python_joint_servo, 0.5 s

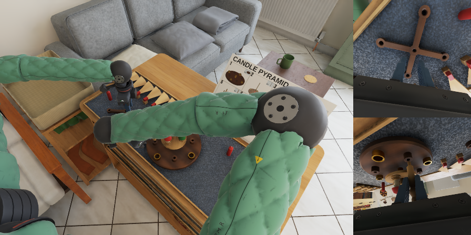R joints 122 -3 -110 121 -104 89 -41, 551 198 863, 68 -19 -71, 27 96 0, 14. L joints 112 74 -112 123 94 -86 -6, 614 408 808, 0 0 -100, 81 59 0, 27. Torso joints 451. Camera 245 -160 1566, 48 38 -79, 63 -77 2
right.servo_j([2.125, -0.059, -1.914, 2.109, -1.816, 1.557, -0.713])
right.gripper.move(0.014)
left.servo_j([1.949, 1.284, -1.955, 2.152, 1.639, -1.493, -0.097])
left.gripper.move(0.027)
torso.move(0.451)

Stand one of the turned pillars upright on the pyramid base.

right.servo_j([2.110, -0.069, -1.931, 2.109, -1.834, 1.554, -0.697])
right.gripper.move(0.000)
